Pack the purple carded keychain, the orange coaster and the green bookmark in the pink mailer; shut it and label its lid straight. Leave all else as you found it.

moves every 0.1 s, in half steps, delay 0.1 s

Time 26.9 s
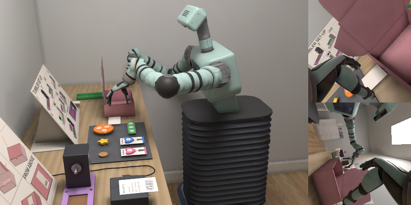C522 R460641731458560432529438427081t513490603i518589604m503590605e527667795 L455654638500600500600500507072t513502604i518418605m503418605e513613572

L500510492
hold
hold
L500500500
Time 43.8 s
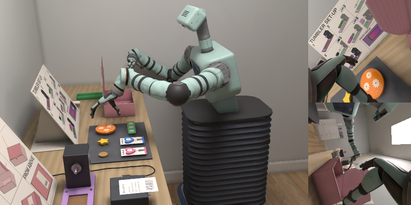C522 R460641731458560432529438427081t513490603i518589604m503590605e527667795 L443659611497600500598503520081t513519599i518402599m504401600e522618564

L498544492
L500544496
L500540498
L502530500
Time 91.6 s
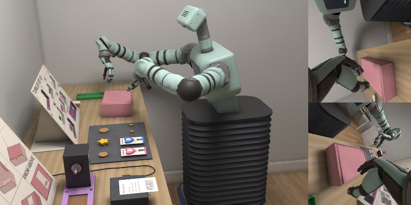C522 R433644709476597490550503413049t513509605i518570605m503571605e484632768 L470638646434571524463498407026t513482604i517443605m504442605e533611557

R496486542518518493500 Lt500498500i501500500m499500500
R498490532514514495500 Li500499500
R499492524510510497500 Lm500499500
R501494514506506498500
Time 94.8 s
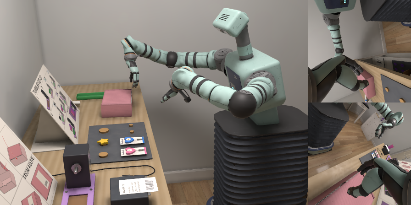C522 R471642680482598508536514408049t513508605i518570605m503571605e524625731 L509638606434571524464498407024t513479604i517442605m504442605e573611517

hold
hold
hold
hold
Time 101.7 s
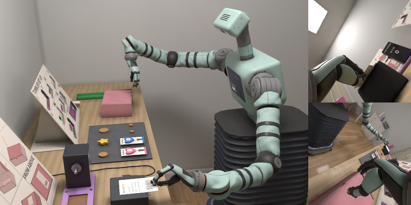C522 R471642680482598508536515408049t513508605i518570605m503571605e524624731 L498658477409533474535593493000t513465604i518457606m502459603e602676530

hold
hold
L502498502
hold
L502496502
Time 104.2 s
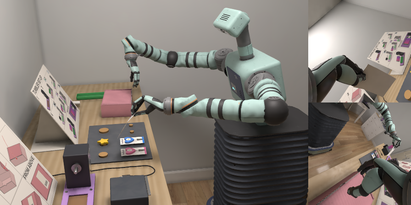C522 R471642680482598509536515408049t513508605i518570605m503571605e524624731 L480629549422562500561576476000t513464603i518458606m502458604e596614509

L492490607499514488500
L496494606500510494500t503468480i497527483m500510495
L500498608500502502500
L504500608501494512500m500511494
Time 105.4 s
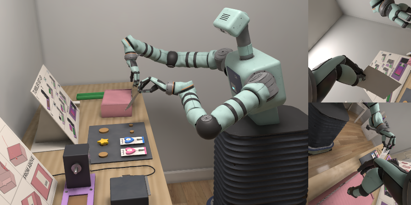C522 R471642680482598508536515408049t513508605i518570605m503571605e524624731 L484631619412548493548586483000t512464603i518458605m504456605e549643543

L524512603501488518500e472550618
L523510599503488518500e482538615
L525508589503490516500e490528603
L522506577501492512500e497518586
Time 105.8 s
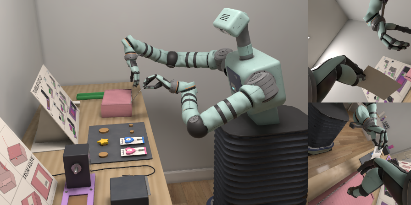C522 R471642680482598508536514408049t513508605i518570605m503571605e524624731 L489634641408536485538592488000t512464603i518458605m504456605e543654569

L515504557501494510500e502510564
L510502539500496508500e502504544
L507500520
hold
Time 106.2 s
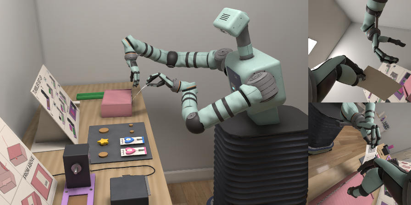C522 R471642680482598508536514408049t513508605i518570605m503571605e524624731 L491635653407530481532594490000t512464603i518459605m504456605e543657584

Lt506469480m500514491
hold
hold
hold
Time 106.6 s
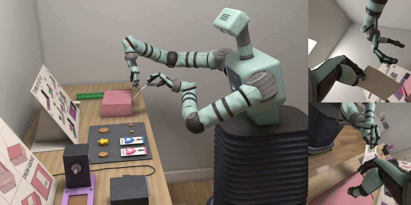C522 R471642680482598508536514408049t513508605i518570605m503571605e524624731 L491635653406530481532594490000t512464603i518458605m504456605e543657585

hold
L502498496
hold
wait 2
B502497500
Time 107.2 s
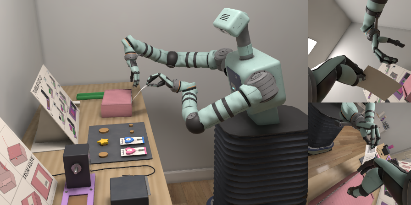C522 R471642680482598508536514408049t513508605i518570605m503571605e524624731 L491635653407530481532594490000t512464603i518458605m504456605e543657585

B509490500
Lt507469481m501515490 B519480500
B528469501
B534462501
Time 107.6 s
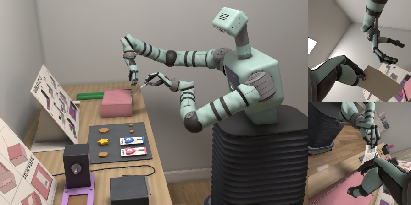C522 R468641683482598509536515408049t513508605i518570605m503571605e519624735 L488634655406530481532594491000t512464603i518458605m504456605e538657589

B538458500
B538457500
B536460501
B531465501
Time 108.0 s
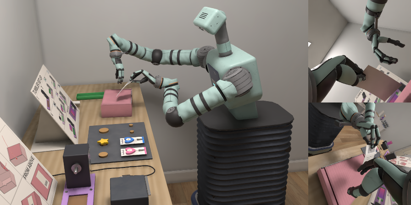C522 R448642700482598508536514408049t513508605i518570605m503571605e501624750 L468636672407530481533594490000t512464603i518458605m503456604e520657604

B524473500
B515484500
hold
L510492491
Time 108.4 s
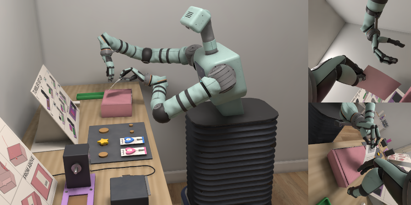C522 R435642710482598508536514408049t513508605i518570605m503571605e489624761 L456636683407530481533594490000t512464603i518458605m503456604e508657614

hold
hold
hold
hold
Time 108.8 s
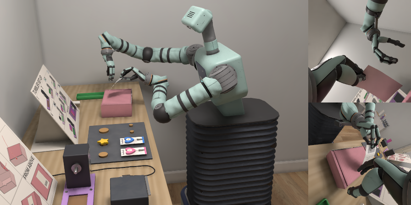C522 R437641709482598508536515408049t513508605i518570605m503571605e489624761 L457635682407530481532594490000t512464603i518458605m503456604e508657614

hold
hold
R507496482500490500500 L500506498510490501500
R506496466500478500500 L494518498520484501500i497527483m502515489
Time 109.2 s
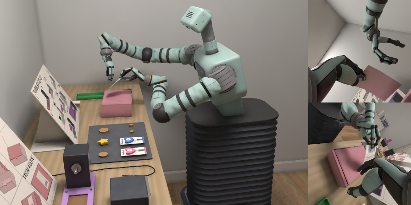C522 R436642709482598508536514408049t513508605i518570605m503571605e489624761 L456635682407530481532594490000t512464603i518458605m503456604e508657614

R504496460500474502500 L496526498516488501500
R506496460500476502500 L502530498508494502500
R508496467500480500500 L510532497
R507496478500486500500 L516530499502502498500
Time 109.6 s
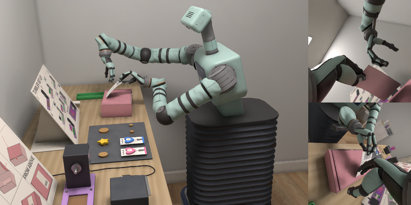C522 R437642701480598505552514416049t513508605i518570605m503571605e486623754 L455641682408532476532595503000t513464603i518458605m503457604e512663620

R503496488500492502500 L518530499504504494500e510514491
R504496496 L516528499505506490500
L512528499505504482500
L510526497503504474500
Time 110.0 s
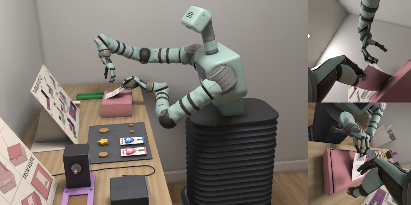C522 R437642699480598503558515420049t513508605i518570605m503571605e485623751 L458649682409536479536593505000t513464603i518458605m503457604e515667618

L508522498502502472500
L506514498503500476500
hold
L504498500500500496500
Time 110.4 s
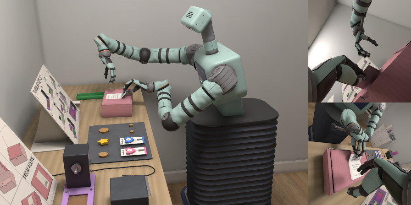C522 R437641698480598503558515420049t513508605i518570605m503571605e485623751 L460655682418554482553584506000t513464603i518458605m503457604e518671619

hold
hold
hold
hold
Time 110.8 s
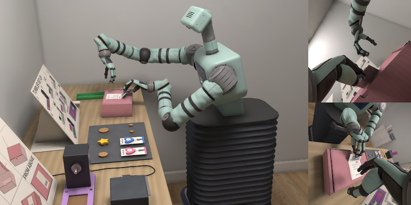C522 R437642698480598503558515420049t513508605i518570605m503571605e485623751 L460655682419555481555583506000t513464603i518458605m503457603e518671620

hold
hold
hold
R497506482
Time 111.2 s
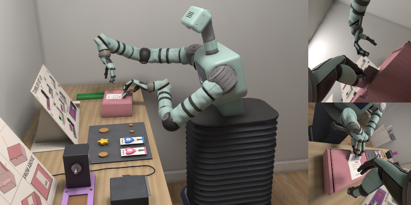C522 R437642699480598503557515419049t513508605i518570605m503571605e485623751 L460655682419555481555583506000t513464603i518458605m503457603e518671620

R490516468
R488520463
R488520463500498500500
R490518464
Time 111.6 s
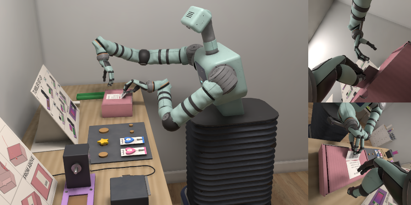C522 R435645693480598503558514420049t513508605i518570605m503571605e484624746 L460655682419555481555583506000t513464603i518458605m503457603e518671620

R492518466
R495520474
R495522482
R499522488
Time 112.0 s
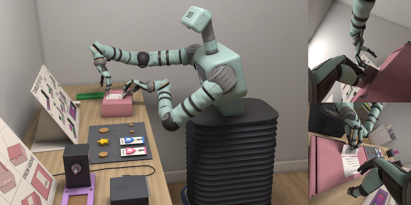C522 R432650687481598503558514420049t513508605i518570605m503571605e483626739 L460655682419555481555583506000t513464603i518458605m503457603e518671620

R502518492
R502516496
R502514498
R504508500
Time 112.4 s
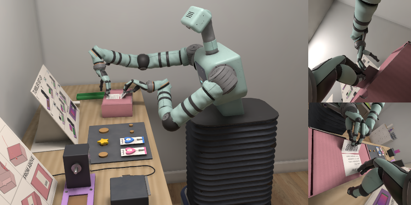C522 R432655685480598503558514420049t513508605i518570605m503571605e483629737 L460655682419555481555583506000t513464603i518458605m503457603e518671620

R506504500
R512506499
R522504501i501502500
R530504502i502504500
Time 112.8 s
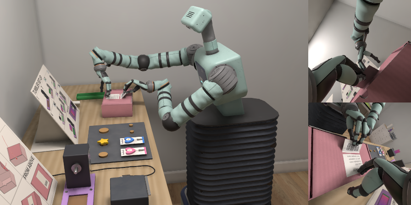C522 R433656685480598503558514420048t513508605i516567605m503571605e483630738 L460655682419555481555583506000t513464603i518458605m503457603e518671620

R532504502i502505500
R532504502i502506501
R532504500i502506501
R530504500i502507501
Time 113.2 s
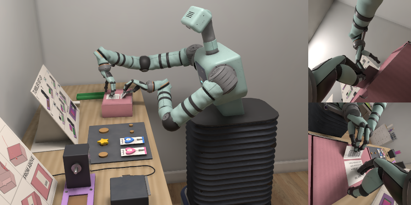C522 R439656685480598503558514420048t513508605i517568605m503571605e485633744 L460655682419555481555583506000t513464603i518458605m503457603e518671620

R526504501i502506500
R516504501i502507500
hold
hold
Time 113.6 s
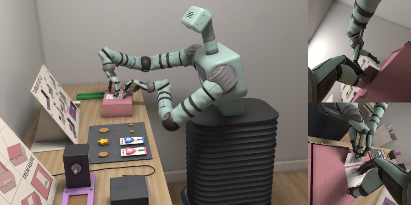C522 R443656685480598502558514420049t513508605i518570605m503571605e486635747 L460655682419555481555583506000t513464603i518458605m503457603e518671620

Lt504476487i498522488m501511493
Lt501491497i499508497m500504498
Lt500501500i500499500m500499500
Ri502506500 Lt500501500i500499500m500499500
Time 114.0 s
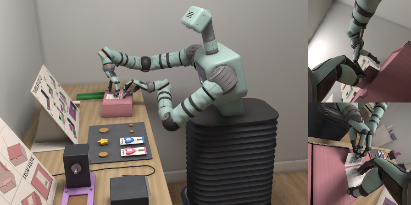C522 R443656685481598502558513420049t513508605i518570605m503571605e486635747 L460655682419555481555583506000t513465604i517458605m503457604e518671620

Lt500501500i500498500m500498500
Lt500501500i500495501m500498500
Lt500505499i500491499m500494500
Lt500510500i500483500m500491501
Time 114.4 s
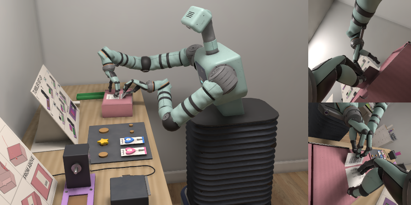C522 R443656685481598502558513420050t513508605i518571605m503571605e486635747 L460655682419555481555583506000t513468604i517457606m503454604e518671620

Lt500512500i500488499
Lt500511501i500494500m500495501
L500496500
L500494500t500504500i500501500
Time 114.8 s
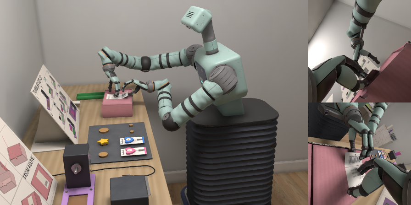C522 R443656685481598502558513420050t513508605i518571605m503571605e486635747 L460655682419555481555583506022t513480604i517444605m503446605e518671620

L502492498
Ri502506499 L502492498t501500500
L502490500t501499500
L504492500t500498501
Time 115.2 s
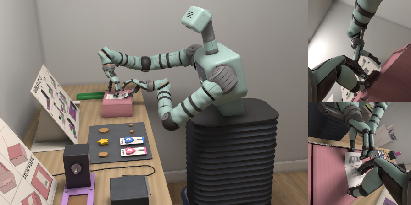C522 R443657685481598502558513420050t513508605i518571605m503571605e486635747 L460654682419555481555583506025t513482604i517445605m503445605e518671620

R504502500i501504500 Lt501497501
Lt500496500
Ri500503501
Lt500497500
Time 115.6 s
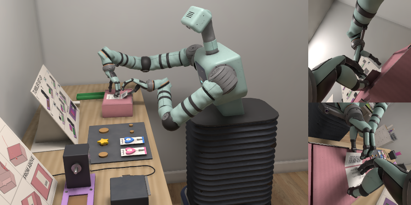C522 R443657685481598502558514420051t513508605i519573605m503571605e486635747 L460653682419555481555583506022t513479605i517445605m503445605e518671620

Ri500502501 L512496499
L522496499t501498500
Ri500501500 L532494500t500497499e506506502
Ri499498500 L538490502
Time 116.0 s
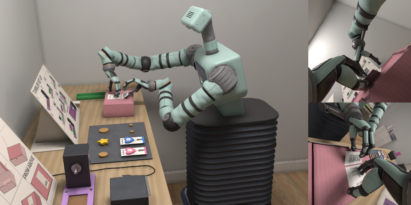C522 R444656685481598502558513420052t513508605i519576605m503571605e486634747 L463654682419555481555583506021t513478605i517445605m503445605e519671621

Ri498496500 L540478506
Ri498494501 L541468510t500497499
Ri498494501 L539460512
R502506500i498493501 L537458512t500494498e495490524
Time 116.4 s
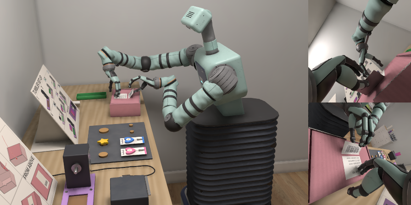C522 R444656685481598502559513420052t513508605i519575605m503571605e486634747 L470650684418555481555583505024t513481605i517445605m503445605e521673623

R512508501i498493500 L533460512e487482521
R522510501 L527466509t500494499e487482519
R528506502 L518474507t500500501e491486515
R534506502 L514480505e495490510
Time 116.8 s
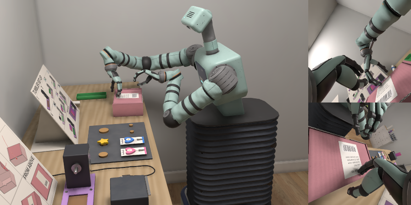C522 R447656685481598502558513420048t513508605i515567605m503571605e486635749 L476642686419555482555583506017t513475604i517445605m503445605e520670628

R536504502i501502500 L510488501
R536504502i501505500
R532504502i502506500 L502496498
R528502500i502508501e506514506
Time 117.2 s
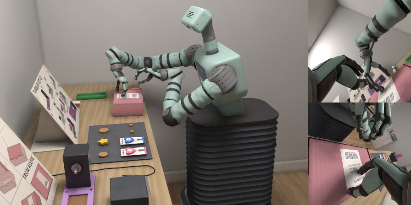C522 R454657686480598502558514420047t513508605i516564605m503571605e488637753 L477641687419555482555583506019t513476605i517445605m503445605e519669630

R518502499i502508501e502512500
Ri503508501
Ri503508500
Ri503509500
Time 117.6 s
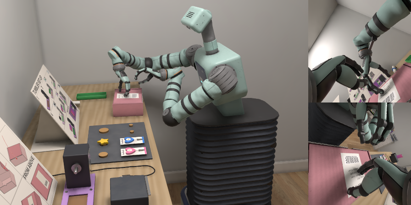C522 R457657686480598503558514420048t513508605i517567605m503571605e489638755 L477640687419555481555583506019t513476605i517445605m503445605e519669630

R504504500i503509500 L504500498
Ri502509500 L518510495496502498500e499502486
L532524490492506496500e503508478
Ri502509500 L543536486488508495500
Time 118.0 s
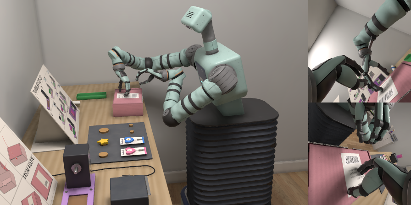C522 R457657686481598502558514420049t513508605i518570605m503571605e489638755 L480642686419555481556583503019t513476605i517445605m503445605e519670629

L545546483486510493500
L535556488490508493500
L522564491494504496500
Ri501509500 L508564496
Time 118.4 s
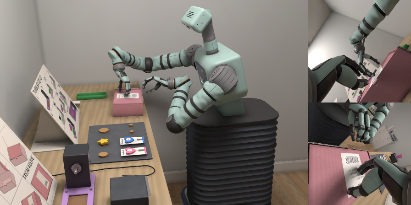C522 R457657686481598502558513420049t513508605i518570605m503571605e489638755 L488654683420557482559580492019t513476605i517445605m503445605e523675623

L500560498e509510477
L498548498e503506484
L496530498
Ri500508500 L490514497
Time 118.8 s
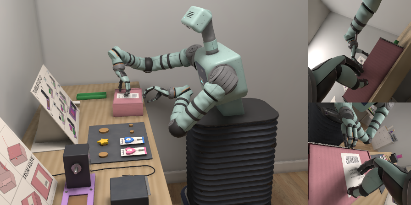C522 R457657686481598502558513420050t513508605i518571605m503571605e489638755 L488666683420557481559580492019t513476605i517445605m503445605e526678618

L484502497
R506504498 L478498497
R508504500i501506500 L474500495m500498501
R508504502i501503500 L474498495m500497501
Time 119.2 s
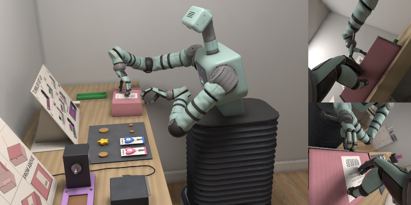C522 R458656686481598502558514420052t513508605i517576605m503571605e489638755 L484667683420557482559581492017t513476605i517446605m503447604e525678617

R510504501i501501500 L474498497i501498501
R510504501i502499500 L474498497
R510504501i502498500 L476496495m500496502
R510502501i502498500 L478496495e484482493
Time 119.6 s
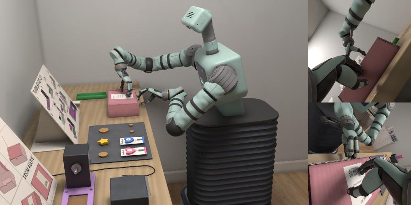C522 R459657686481598502558513420052t513508605i517575605m503571605e490639756 L479668683420557482559580492018t513476605i518445606m503446605e522676616

R510502501i502498500 L480496497i500499500
R508502502i502498500 L486496497
Ri501498500 Li500500499
hold
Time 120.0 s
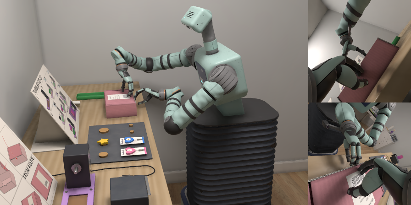C522 R461657687480598503558514420050t513508605i518572605m503571605e490639757 L475667682420557482559580492019t513476605i518444606m503445606e520673615

hold
R492492500i500498501 Lm500497500
R480486501
R472488498
R468494494i499500500
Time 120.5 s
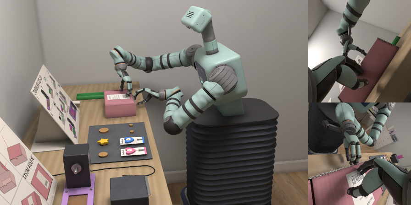C522 R458656687481598503558514420050t513508605i519570606m503571605e489638756 L475667682420557482559580492020t513476605i518444605m503443606e520673615

R474500493
R482504495
R492508496 Lm500501500
R500506498
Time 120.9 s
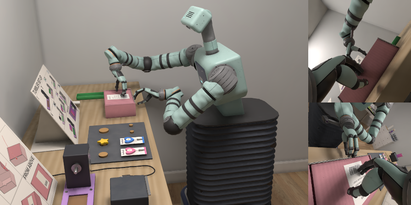C522 R452656686481598503558514420050t513508605i518570606m503571605e488636753 L475667682420557482559580492020t513476605i518444605m504443606e520673615

R508506502i500501499 Lm500502500
R514506503
R520506503
R526504505 L502498500
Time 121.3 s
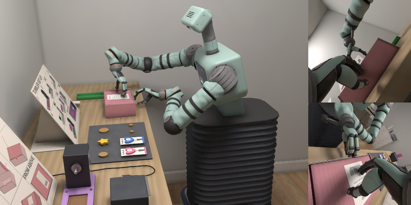C522 R453657686480598503558514420049t513508605i516568605m503571605e488637753 L475667682420557482559580492019t513476605i518444605m504444606e520673615

R528504504i502504501
R524504505i502505501
R516504503i502506501
Ri503506501
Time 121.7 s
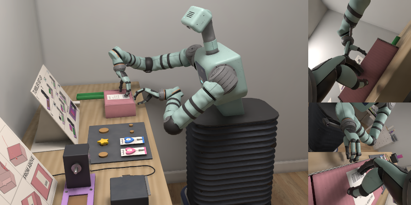C522 R458657687480598503558514420048t513508605i517568605m503571605e490638757 L475667682420557482559580492019t513476605i518444605m504445606e520673615

Ri503507501
hold
R502500500t500498500i503510500m500502500 L504496500t500503500i500498501m500498500
R496484502t500492500i503517499m500508500 L518490501t500508500i500492501m500492500
R490462507t500487500i503523497m500513500 L534482504t500513499i500487500m500487499
